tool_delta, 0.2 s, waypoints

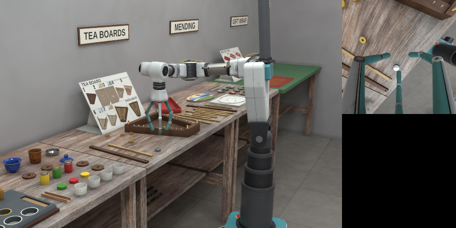R -52 602 1929, 1 100 1, 90 0 -43, 66, tips 0 -36 200, 34 19 200, -37 21 200. Base. Camera 687, 0 26 97, 100 -1 0

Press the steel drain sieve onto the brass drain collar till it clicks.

R449518518500499500482t500505500i491495500m511494500 B500500500
